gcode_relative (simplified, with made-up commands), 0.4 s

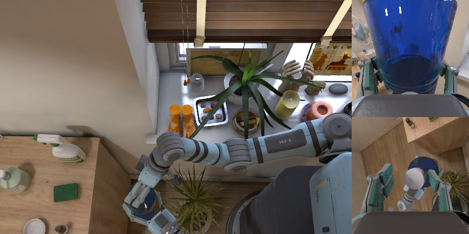R 612 -53 1258, 46 36 -81, -22 -84 -49, 72. L 636 -55 1104, 72 -69 1, -69 -71 -15, 89. Camera 444 123 2316, 5 -36 -93, -100 -3 -5

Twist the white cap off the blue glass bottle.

T1 G91 G1 X-12.7 Y-14.7 Z-8.2 A-0.3 B25.6 C-40.6 S72.4
T2 G91 G1 X1.5 Y-0.8 Z-4.3 A4.5 B-4.4 C-0.1 S79.5
